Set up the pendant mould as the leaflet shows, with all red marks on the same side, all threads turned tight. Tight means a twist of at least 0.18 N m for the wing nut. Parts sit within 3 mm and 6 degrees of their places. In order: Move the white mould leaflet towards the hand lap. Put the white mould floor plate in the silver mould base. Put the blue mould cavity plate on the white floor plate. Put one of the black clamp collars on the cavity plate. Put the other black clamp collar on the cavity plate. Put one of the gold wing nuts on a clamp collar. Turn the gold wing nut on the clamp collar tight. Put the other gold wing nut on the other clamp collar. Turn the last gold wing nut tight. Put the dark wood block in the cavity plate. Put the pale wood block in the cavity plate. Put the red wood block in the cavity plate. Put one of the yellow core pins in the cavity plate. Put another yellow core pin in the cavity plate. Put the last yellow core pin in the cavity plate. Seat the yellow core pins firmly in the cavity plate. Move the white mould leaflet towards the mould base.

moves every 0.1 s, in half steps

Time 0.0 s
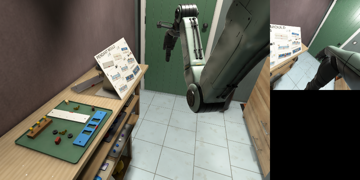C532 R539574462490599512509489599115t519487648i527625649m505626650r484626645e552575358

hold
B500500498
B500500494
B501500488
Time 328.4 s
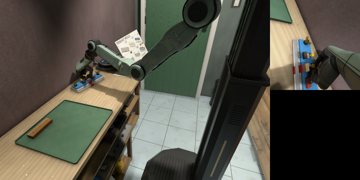C532 R408633508508595529401512490000t523545628i525567630m508552590r487549580e503595453

hold
hold
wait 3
R497500499
hold
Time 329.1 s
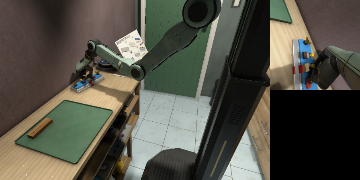C532 R408633508508595529401512490000t523545628i525567630m508552590r487549580e502594453

R499500498
R499500498
hold
hold
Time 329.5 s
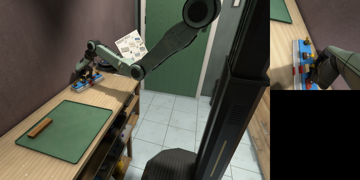C532 R408633507508595529401512490000t523545628i525567630m508552590r487549580e502594453

hold
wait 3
R501498502
R499496504
R499484503
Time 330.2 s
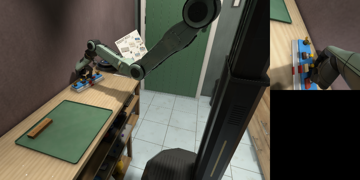C532 R408633508508595529401512490000t523545628i525567630m508552590r487549580e502594454

R497472499502504499500
R492474488506514498500
R484484476511526496500
R477496470515532493500
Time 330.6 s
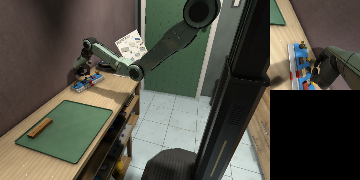C532 R406628505514593533401514504000t522545628i525567630m508552590r487549580e500594451

R478504471515532493500
R485514480511524496500
R492520490506512498500
R497520497502504499500
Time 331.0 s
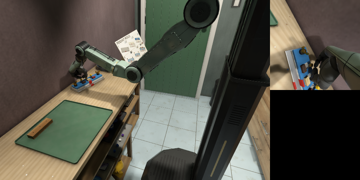C532 R403631501522591535403516520000t522545628i525567630m508552590r487549580e496593445

R500516500
R500510500
R499506498
R501502496
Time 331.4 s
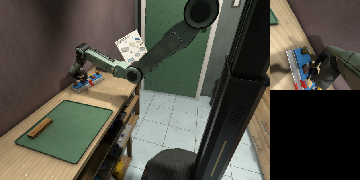C532 R403633501522591536403516520000t522545628i525567630m508552590r487549580e496594445

R500500494
R500500494
R503500495
R501500496
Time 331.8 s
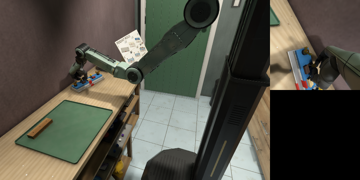C532 R403633500522591536403516520000t522545628i525567630m508552590r487549580e497594444

hold
hold
hold
hold
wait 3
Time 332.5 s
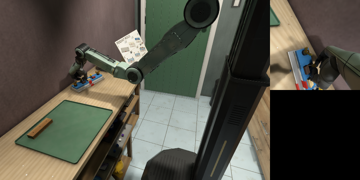C532 R403633500522591536403516520000t522545628i525567630m508552590r487549580e497594444

hold
R502500499
R503500497
hold
hold
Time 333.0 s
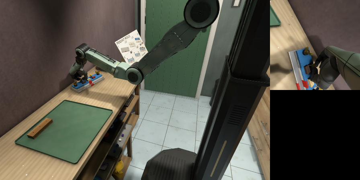C532 R404633499522591536403516520000t522545628i525567630m508552590r487549580e497595444

hold
R499500498
hold
hold
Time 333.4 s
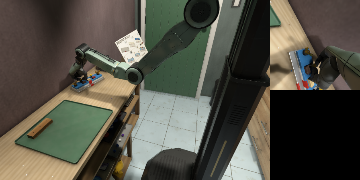C532 R403633499522591536403516520000t522545628i525567630m508552590r487549580e497595443

hold
hold
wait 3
R501498504
R500496506
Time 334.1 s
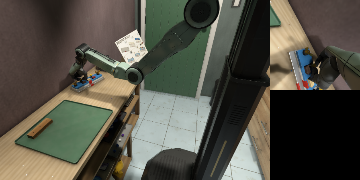C532 R404633499522591536403516520000t522545628i525567630m508552590r487549580e497595444

R500490506
R501484502
R501478502
R504478507
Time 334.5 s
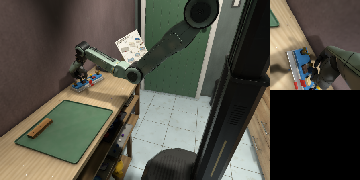C532 R404630500522591536403516520000t522545628i525567630m508552590r487549580e496594444

R513482521498496501500
R522490535497494503500
R529496543497492503500
R529498543497492503500
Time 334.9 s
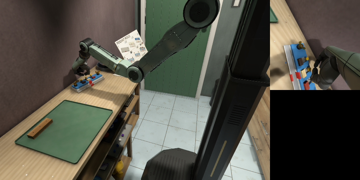C532 R408627507519592535402514515000t522545628i525567630m508552590r487549580e499594448

R528500541497492503500
R526500542497492503500
R524500541497492503500
R522500535497494503500
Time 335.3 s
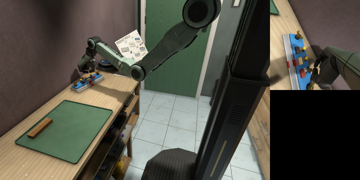C532 R413627516515593534401512509000t522545628i525567630m508552590r487549580e503595453

R513500519
R504500505
hold
hold
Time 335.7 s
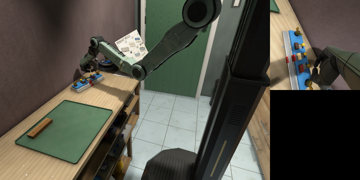C532 R415627518513593533401512507000t522545628i525567630m508552590r487549580e504595455

hold
hold
hold
R498498480503504501500
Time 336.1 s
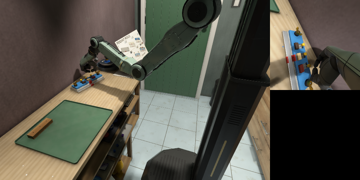C532 R415627518513593533401512507000t522545628i525567630m508552590r487549580e504595455

R495498460503508501500
R493500447503510501500
R493500446503512501500
R494500445502512499500
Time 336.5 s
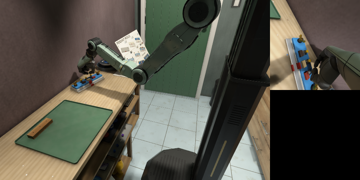C532 R414627508515593534402510515000t522545628i525567630m508552590r487549580e505599448

R494502449502512499500
R494512462502510499500
R496522476502506499500
R499520490
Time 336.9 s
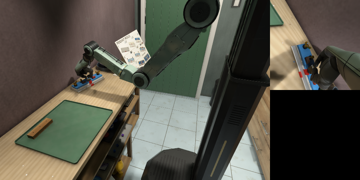C532 R413630500517592535403510522000t522545628i525567630m508552590r487549580e506601442

R499510498
R501504504
R500500506
R499500509
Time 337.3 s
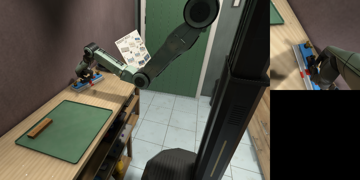C532 R413631500517592535403510522000t522545628i525567630m508552590r487549580e506601442

R499500509
R498500507
R498498507
R500498506
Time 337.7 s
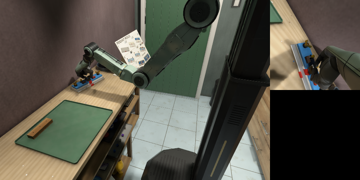C532 R412631502517592535403510522000t522545628i525567630m508552590r487549580e505601443

hold
R501500502
hold
R499498498
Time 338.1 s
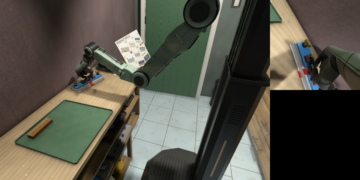C532 R412631502517592535403510522000t522545628i525567630m508552590r487549580e505600443

R499494496
R497484503498494501500
R496476512496488501500
R490484522494480500500
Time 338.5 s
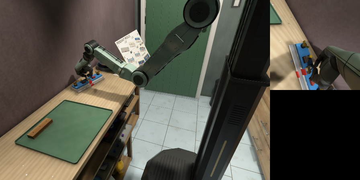C532 R412628503515593534402510518000t522545628i525567630m508552590r487549580e505599445

R485498530491472499500
R483502533489470499500
R488502527491474499500
R494500515496486499500
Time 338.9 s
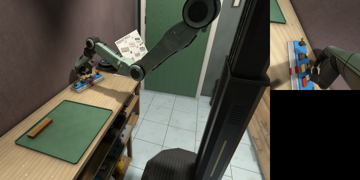C532 R408628509510595531401512496000t522545628i525567630m508552590r487549580e501594453

R497500505498496501500
hold
hold
hold
hold
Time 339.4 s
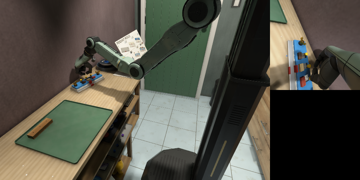C532 R408628510509595530401511495000t522545628i525567630m508552590r487549580e501593454

hold
R501512497
R502524499
R500526500
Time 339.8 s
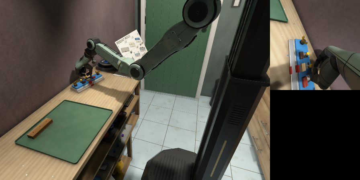C532 R408631510509595530401512495000t522545628i525567630m508552590r487549580e502594454

R500518500
R503510495
R504506492
R502502493
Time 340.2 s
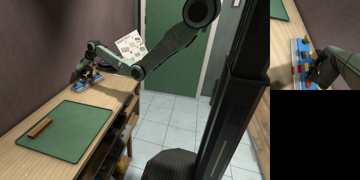C532 R408633509509595530401511495000t522545628i525567630m508552590r487549580e503595453

R498500494
R499500496
hold
hold
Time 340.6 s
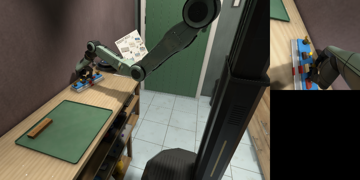C532 R408633508509595530401511495000t522545628i525567630m508552590r487549580e503595452

hold
hold
hold
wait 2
R502498499
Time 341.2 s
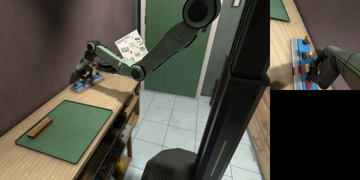C532 R408633508509595530401511495000t522545628i525567630m508552590r487549580e503595452

hold
R501500497
hold
hold
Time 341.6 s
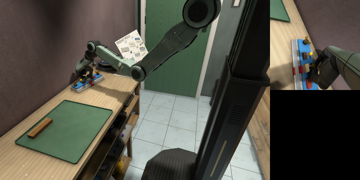C532 R409633508509595530401511495000t522545628i525567630m508552590r487549580e503595452

hold
hold
hold
R501500504
R500496506
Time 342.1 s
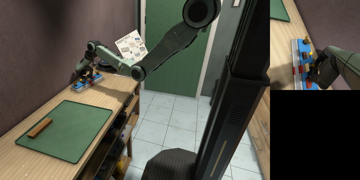C532 R409633508509595530401511495000t522545628i525567630m508552590r487549580e503595452

R500480506
R503468509500502500500
R513472519502508499500
R520486529504512499500
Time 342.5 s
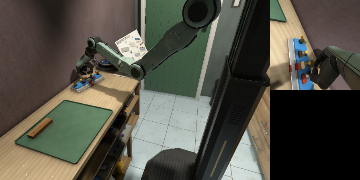C532 R410628512511595531401512499000t522545628i525567630m508552590r487549580e502594454

R524496534506512500500
R524502534506512500500
R517514526504508501500
R509524514504504499500
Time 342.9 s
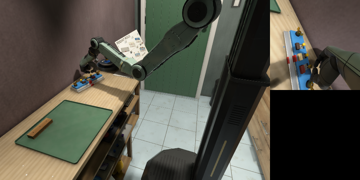C532 R415630518513593533401511506000t522545628i525567630m508552590r487549580e505595454

R504524505502502499500
R500518500
R503512495
R502506493
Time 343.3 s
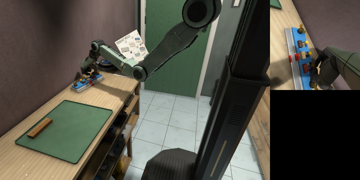C532 R415633518513593534401511507000t522545628i525567630m508552590r487549580e506597454

R502500493
R500500494
hold
hold
